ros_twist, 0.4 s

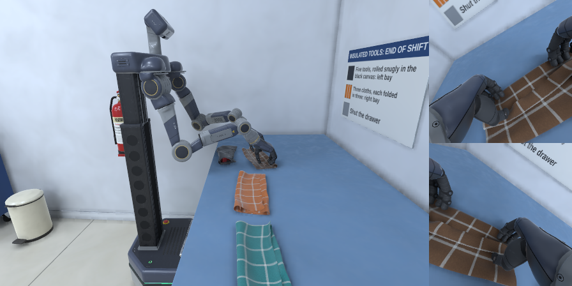R 571 -114 839, 2 16 -99, 100 9 4, 35, tips 15 22 124, 21 72 125, 4 73 125, -12 71 122, -27 73 110. L 554 56 841, 5 -15 -99, -100 -9 -3, 28, tips 15 -26 124, 21 -68 125, 4 -69 126, -12 -64 122, -27 -66 109. Base. Camera 379 -1205 1282, -5 95 -30, 100 4 -4

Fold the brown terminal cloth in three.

right_twist: {linear: {x: -0.013, y: 0.001, z: 0.005}, angular: {x: 0.00, y: 0.00, z: 0.03}}
right_gripper: {position: 0.032}
right_thumb: {thumb_x: 0.000, thumb_y: 0.007, thumb_z: 0.000}
right_index: {index_x: 0.000, index_y: -0.004, index_z: 0.000}
right_middle: {middle_x: 0.000, middle_y: -0.003, middle_z: 0.000}
right_ring: {ring_x: 0.000, ring_y: -0.010, ring_z: 0.000}
right_little: {little_x: 0.000, little_y: -0.011, little_z: 0.000}
left_twist: {linear: {x: -0.006, y: -0.001, z: 0.029}, angular: {x: 0.00, y: 0.00, z: 0.03}}
left_gripper: {position: 0.039}
left_thumb: {thumb_x: 0.001, thumb_y: 0.016, thumb_z: 0.000}
left_index: {index_x: 0.000, index_y: -0.018, index_z: 0.000}
left_middle: {middle_x: 0.000, middle_y: -0.012, middle_z: 0.000}
left_ring: {ring_x: 0.000, ring_y: -0.027, ring_z: 0.000}
left_little: {little_x: 0.000, little_y: -0.022, little_z: 0.000}
cmd_vel: {linear: {x: 0.000, y: 0.000}, angular: {z: 0.000}}
